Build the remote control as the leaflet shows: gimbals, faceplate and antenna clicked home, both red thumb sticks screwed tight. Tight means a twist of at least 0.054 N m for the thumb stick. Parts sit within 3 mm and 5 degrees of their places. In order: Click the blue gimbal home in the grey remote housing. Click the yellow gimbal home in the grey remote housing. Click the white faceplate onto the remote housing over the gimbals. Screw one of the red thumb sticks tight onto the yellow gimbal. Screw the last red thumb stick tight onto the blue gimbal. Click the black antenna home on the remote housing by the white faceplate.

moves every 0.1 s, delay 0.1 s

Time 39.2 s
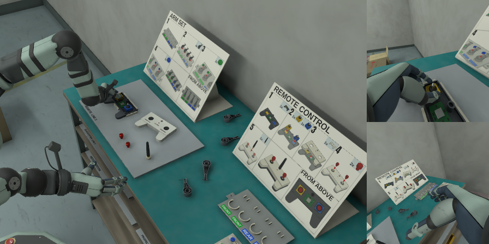C542 R448711434542541581585513449081t513490603i518589604m503590605r489590602e367670356 L431766592563567540554500416011t513477604i513444605m506464562r492467555e405674535

Li500505500
Lt500496500i500505500
Lt499496500i500505500
Lt500496500i500501500
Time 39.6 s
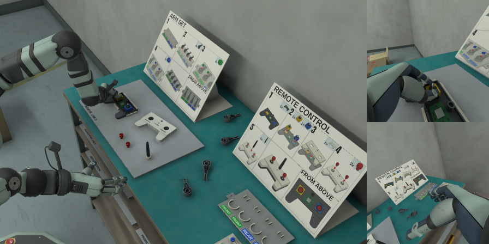C542 R448711434542541581585513449081t513490603i518589604m503590605r489590602e367670356 L431766592563567540554500416004t513473605i513449606m506464562r492467555e405674535

Lt500498499i501504499
Lt500494498i501508497m500500499r500499499
Lm500500497r500500498
L499502501t500494498i501507498r500500497
L499505501m500500497
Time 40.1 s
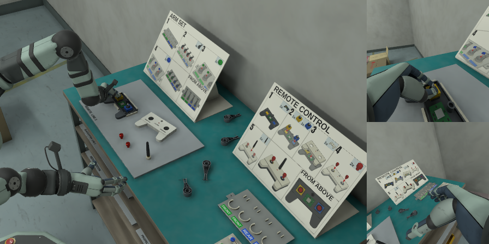C542 R448711434542541581585513449081t513490603i518589604m503590605r489590602e367670356 L431766593563567540554500416000t513471604i514453605m506464560r492466553e405674535

L499508500m500500497r500500498
L499511500r500499498
L499514501
L499516501
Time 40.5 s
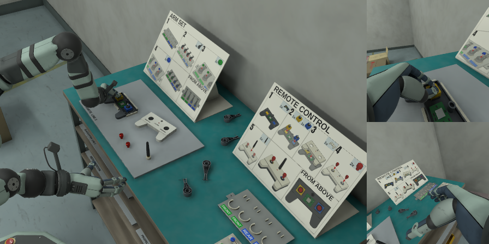C542 R447711434542540581585513449081t513490603i518589604m503590605r489590602e367670356 L430766593563566541554501416000t516471604i514454605m506464557r492466551e406676535

L499518500
L500520500
L500520500
hold
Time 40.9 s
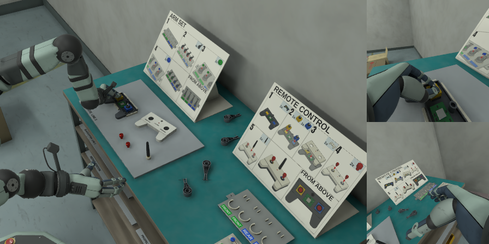C542 R447711434542540581585513449081t513490603i518589604m503590605r489590602e368670356 L430767593564564542554502416000t517472604i515455605m506464557r492465550e407677535

L501517500
L501512500
L501507500
L501502500
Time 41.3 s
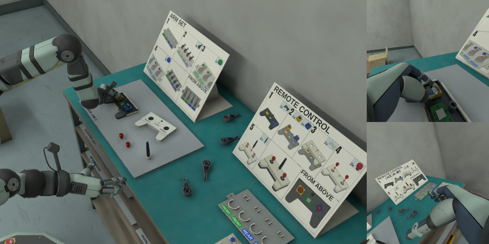C542 R448711434542541581585513449081t513490603i518589604m503590605r489590602e368670356 L430767593563566541554501416000t516472604i515454605m506464557r492465550e406676535

L501501499
L500501500
Lt499495499i500506498
hold
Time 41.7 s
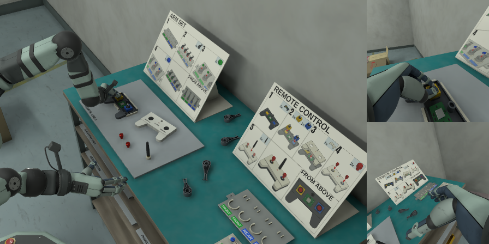C542 R448711434542541581585513449081t513490603i518589604m503590605r489590602e367670356 L431766593563567540554500416000t514471604i514454605m506464557r492465550e406674535

hold
L499500500500500500500i501506498
hold
hold
hold
L499500500
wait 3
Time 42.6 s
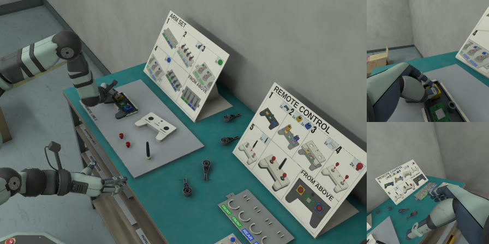C542 R448711434542541581585513449081t513490603i518589604m503590605r489590602e367670356 L431766593563567540554501416000t514471604i514453605m506464557r492465550e406674535

Lt501496499i501504499
L500501500t500499500i500501500
L500502500t500501500i500499500
hold
Lt500501500i500499500
Lt500502500i500499500
Lt499505500i499496500
Lt499509500i499489500m500500502r500500502
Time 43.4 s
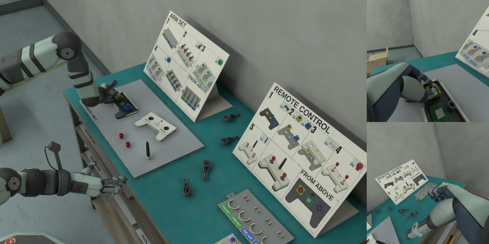C542 R448711434542541581585513449081t513490603i518589604m503590605r489590602e367670356 L431766593563567540554501416003t515473604i514452605m506464557r492465550e406674535

Lt498513500i498484499m500501503r500501503
Lt499512500i499480499r500501504
Lt499512501i499485500m500500502
Lt500511500i500490500m500499503r500500502
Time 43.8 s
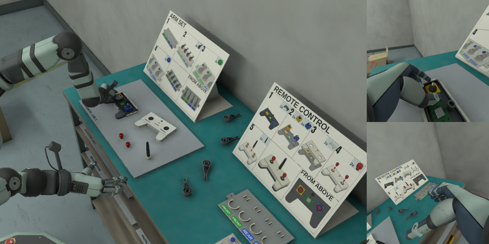C542 R448711435542541581585513449081t513490603i518589604m503590605r489590602e367670356 L431767593563567540554500416026t513487604i512432604m506464560r492467554e406675535

Lt500511500i500492501
Lt500511500i500492501
Lt500510500i500492501
Lt500506500
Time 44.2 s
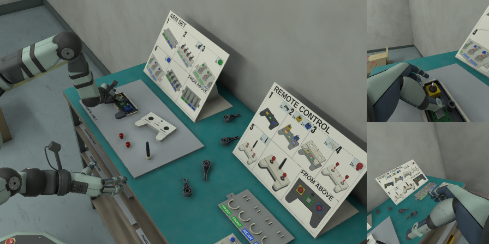C542 R448711434542541581585513449081t513490603i518589604m503590605r489590602e367670356 L431767593563567540554501416045t513500605i512422606m506463562r492466555e406675535

Lt500502500
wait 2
L499499500
L499496500
L498489499
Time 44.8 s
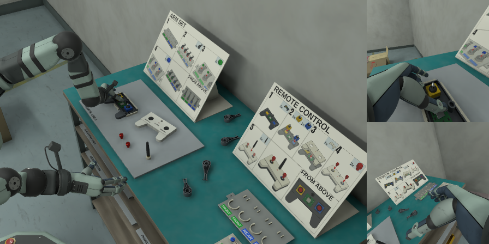C542 R448711434542541581585513449081t513490603i518589604m503590605r489590602e367670356 L431766593563567540554501416048t513502605i512420606m506463562r492466555e406674535

L498482497
L504481493
L511483488500501500500
L518484484500505503500
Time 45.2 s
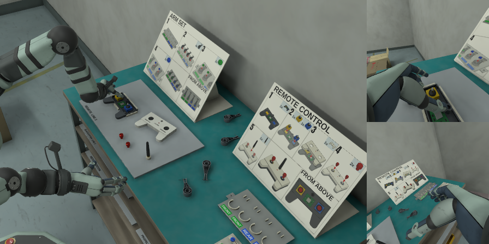C542 R448711435542541581585513449081t513490603i518589604m503590605r489590602e367670356 L433759590563567540553501415048t513502605i512420606m506463562r492466555e403668533

L521484481500509507500
L523485480501516511500
L523488479501521515500
L525492479501524517500
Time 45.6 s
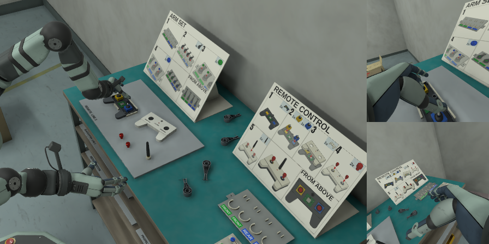C542 R448711434542541581585513449081t513490603i518589604m503590605r489590602e367670356 L442753581559576528534508406048t513502605i512420606m506463562r492466555e400661528

L526495479501525518500
L526497479501526518500
L526499478501526518500
L526499477502526519500
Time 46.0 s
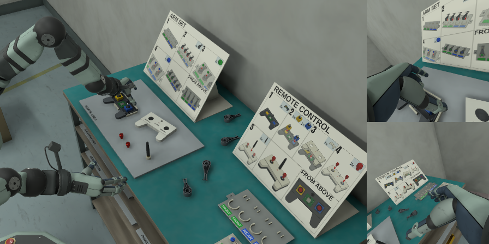C542 R448711434542541581585513449081t513490603i518589604m503590605r489590602e367670356 L453752571544589511495514401048t513502605i512420606m506463562r492466555e397657526

L526499477502526519500
L527500477501527518500
L526503478501526518500
L525507479501525518500
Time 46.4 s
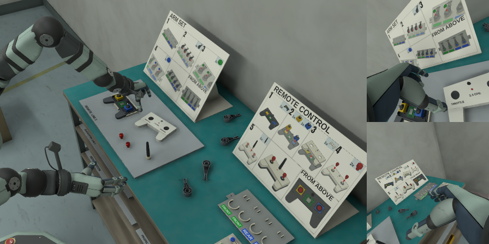C542 R448711434542541581585513449081t513490603i518589604m503590605r489590602e367670356 L464753561520598501456510411048t513502605i512420606m506463562r492466555e397658525

L525510479501523516500
L521514481501517512500
L516516485501511508500
L510514490500506504500
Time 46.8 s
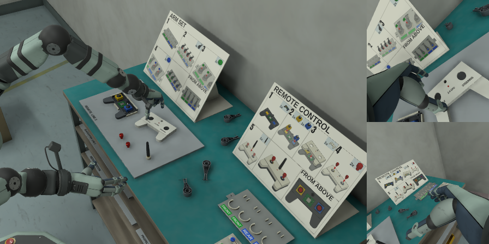C542 R448711434542541581585513449081t513490603i518589604m503590605r489590602e367670356 L473759553501600500433501425048t513502605i512420606m506463562r492466555e402665523

L505510495
L501505498
hold
hold
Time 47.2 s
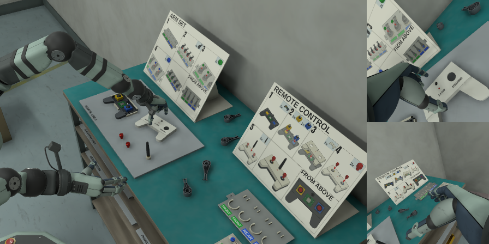C542 R448711434542541581585513449081t513490603i518589604m503590605r489590602e367670356 L475762551500600500432500427048t513502605i512420606m506463562r492466555e404668522

L499501501i501498500
L499505501t500498500i501502500
L499510501t500496500i500503500
L499514501t500499500i500499500
L499515501t500499500i500500499
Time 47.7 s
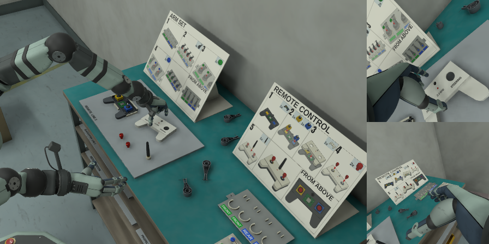C542 R448711434542541581585513449081t513490603i518589604m503590605r489590602e367670356 L475765551500600500432500427045t513500605i513421606m506463562r492466555e405670522

L499512501t500496500i500504500
L498508500t499500500i500499500
L499503500t499500500i499500500
Lt500502500i500499500
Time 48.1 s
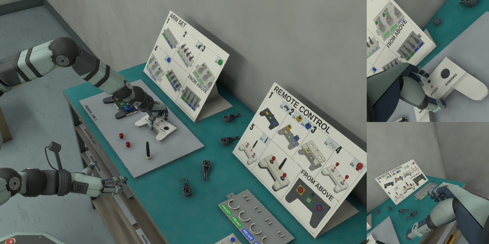C542 R448711434542541581585513449081t513490603i518589604m503590605r489590602e367670356 L475769552500600500432500427044t513498605i513421606m506463562r492466555e406673523

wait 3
Lt500496500i500503500
hold
hold
Lt500497500i500503500
Lt500497500
Lt500497500i500503500
Lt500497500i500503500
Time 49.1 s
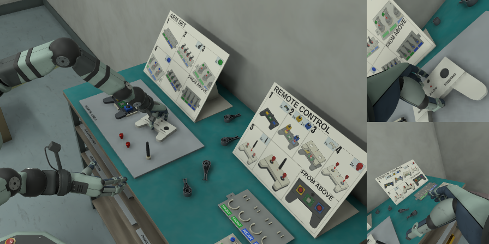C542 R448711434542541581585513449081t513490603i518589604m503590605r489590602e367670356 L475769551500600500432500427037t513495605i513426606m506463562r492466555e406673523

Lt500497500
Lt500501500i500499500
Lt500494500i500506500m500500499
Lt501487499i501513499m500500497r500500498
Lt501483499i501517499
L498494501m500500497r500500497
L498487501t501482498i501517498m500500497
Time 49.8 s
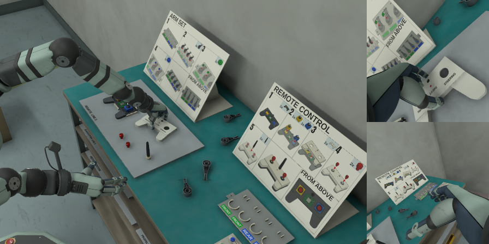C542 R448711434542541581585513449081t513490603i518589604m503590605r489590602e367670356 L475769552500600500432500427033t513492605i513429606m506463559r492466553e406672523

L498475501r500500498
L498464501m500500497r500500498
L497454502r500500498
L497448502500501500500
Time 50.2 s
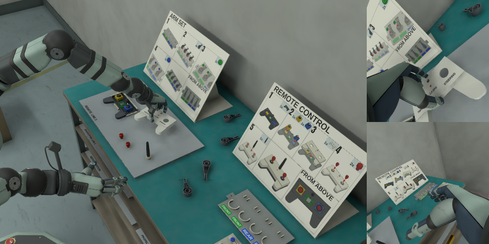C542 R448711434542541581585513449081t513490603i518589604m503590605r489590602e367670356 L474755552500600500432500427033t513492605i513429605m506463556r492466550e401663522

L497446503500503500500m500500498r500499498
L495446504500504500500
L488451510500504500500
L479458518500505500500m500499498r500499498
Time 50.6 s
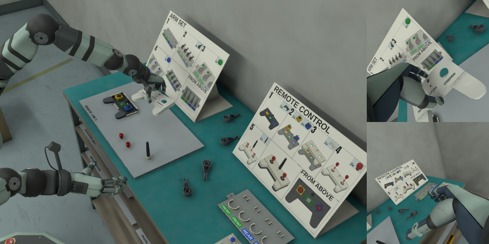C542 R448711434542541581585513449081t513490603i518589604m503590605r489590602e367670356 L472733554501600500428501430033t513492605i513429605m506463554r492465549e391651523

L469473527500505500500
L462486533499505500500e474480517
L459496536499505500500e476484520
L459499536500505500500e476487523
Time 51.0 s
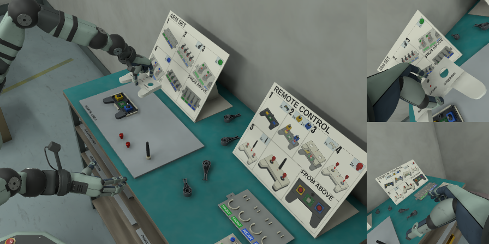C542 R448711434542541581585513449081t513490603i518589604m503590605r489590602e367670356 L457725567501600500424500436034t513492605i513429605m506462553r492465547e379641530

L459504535500504500500
L461510534500504501500
L468524527500505501500
L477538519500505500500
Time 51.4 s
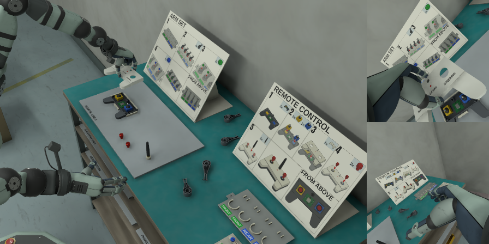C542 R448711435542541581585513449081t513490603i518589604m503590605r489590602e367670356 L442730580500600500419500441034t513492605i513429605m506462552r492465547e371639541

L487549511500504500500
L494552506500504500500
L496550502500503500500
L496545501500502500500
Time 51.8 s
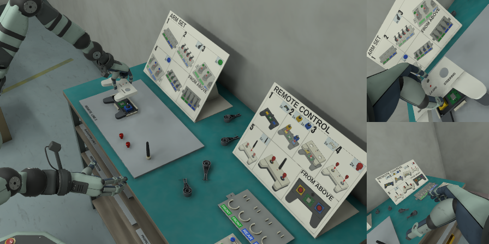C542 R448711435542541581585513449081t513490603i518589604m503590605r489590602e367670356 L438752584500600500416500446034t513492605i513429605m506462552r492465547e379648551

L497534500
L498523501
L499511500
hold
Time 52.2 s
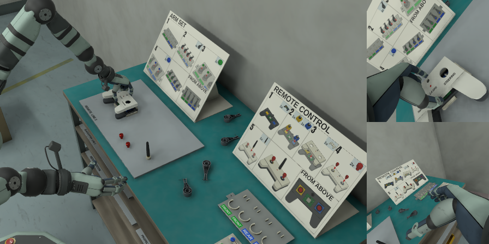C542 R448711435542541581585513449081t513490603i518589604m503590605r489590602e367670356 L438763584500600500416500446034t513492605i513429605m506462552r492465547e385655554

hold
hold
hold
L498502501
L497505501499500502500
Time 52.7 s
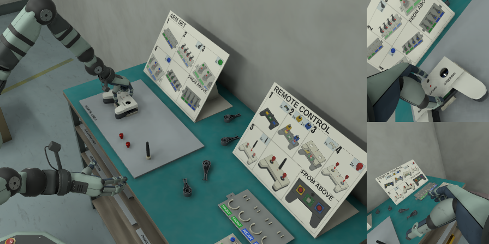C542 R448711435542541581585513449081t513490603i518589604m503590605r489590602e367670356 L438763584500600500416500446034t513492605i513429605m506462552r492465547e385655555

L497507501
L499506500
L499505500
L499503500
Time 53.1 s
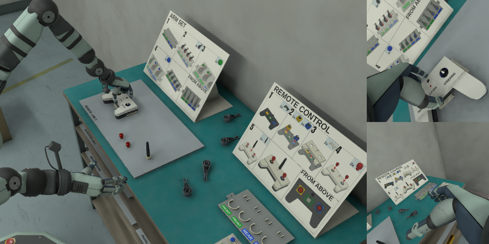C542 R448711435542541581585513449081t513490603i518589604m503590605r489590602e367670356 L437766584498600499416498446034t513492605i513429605m506462552r492465547e386657555

hold
L499500499
hold
hold
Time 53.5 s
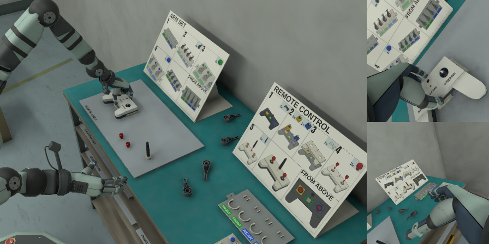C542 R448711435542541581585513449081t513490603i518589604m503590605r489590602e367670356 L437767584498600499416498446034t513492605i513429605m506462552r492465547e386657556

Lt500487499i501513499r500499500
Lt500496500i501505500r500499500
L499499500t500501500i500499500r500501500
Lr500501500
Lt500501500i500499500
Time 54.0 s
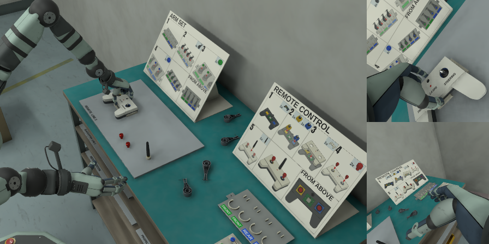C542 R448711435542541581585513449081t513490603i518589604m503590605r489590602e367670356 L437767584498600499416498446036t513493605i513427605m506462552r492465547e386657556

hold
Lt500503500i500497500
Lt500503500i500497500
hold
Lt500502500m500501504r500501504
L499498500m500502506r500502505
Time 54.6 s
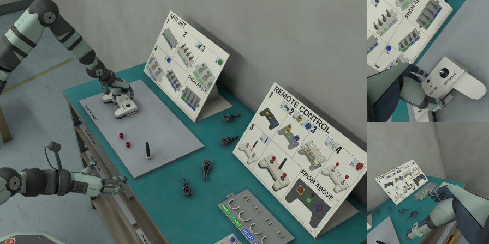C542 R448711435542541581585513449081t513490603i518589604m503590605r489590602e367670356 L437767584498600499416498446041t512497605i513424605m506463553r492465548e386657556

L499494500501500499500m500501507r500502505
L498489499501500498500m499500505r500500505
L495486497m499499504
L490487495
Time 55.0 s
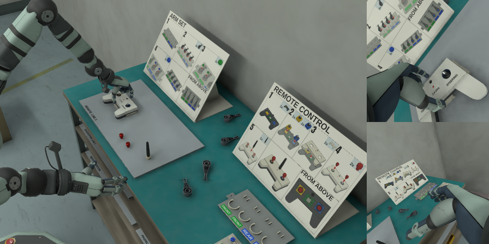C542 R448711435542541581585513449081t513490603i518589604m503590605r489590602e367670356 L437763584500600500416500446042t512498605i513423605m505464561r492466554e384654555

L480492489m500500502r500500501
L473498485r500500501
L478502488
L488504494
